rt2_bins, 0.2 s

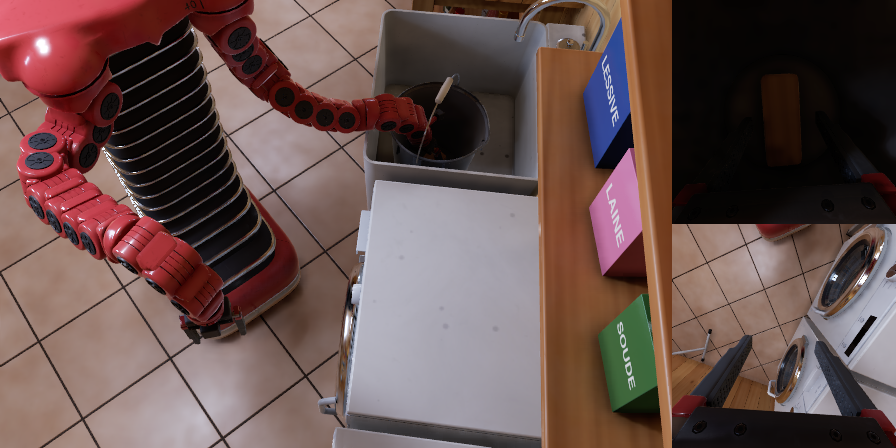R 627 -209 1047, 0 0 -100, 44 90 0, 80. L 380 617 624, 5 30 -95, 97 20 11, 80. Camera 1105 -264 2281, -38 28 -88, 61 79 -1

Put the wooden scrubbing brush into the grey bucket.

0 128 128 128 128 128 128 0 126 131 145 134 124 129 1
